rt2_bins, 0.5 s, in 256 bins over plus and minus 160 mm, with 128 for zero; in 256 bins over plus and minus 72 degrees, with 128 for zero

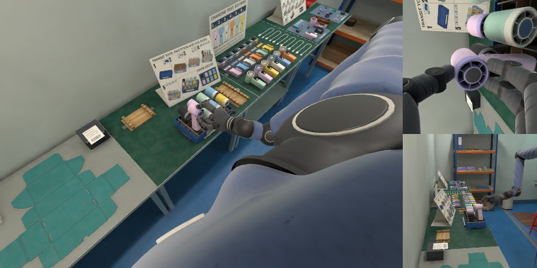R 572 -437 1004, 92 13 -38, -39 7 -92, 42, tips 0 -32 176, 15 33 178, -15 32 178. Base. Camera 108 -56 1721, 43 -35 -83, -64 -77 0

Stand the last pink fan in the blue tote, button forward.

0 130 128 119 129 128 126 210 128 128 128 128 128 128 128 128 128 128 128 128
